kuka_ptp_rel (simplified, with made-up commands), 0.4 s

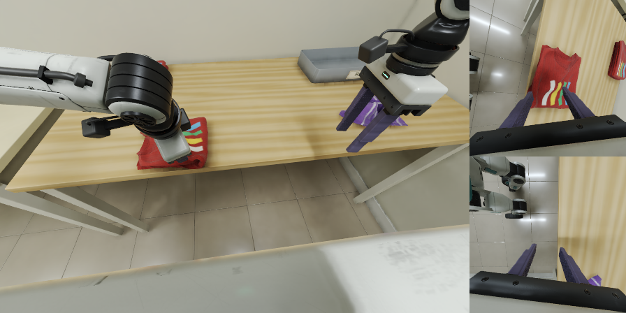R joints 116 70 -101 117 105 -99 -34, 376 -320 142, 0 0 -100, 99 -15 0, 60. L joints 106 29 -100 125 74 -92 28, 438 116 100, 45 15 -88, 81 35 48, 77. Torso joints 275. Base. Head -7 54. Camera 142 -9 433, 58 -7 -81, -12 -99 0

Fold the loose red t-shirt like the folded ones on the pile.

L: PTP_REL {A1 1.23, A2 0.83, A3 -4.31, A4 2.98, A5 -10.73, A6 4.99, A7 -10.06}
L: GRIP(65.7)
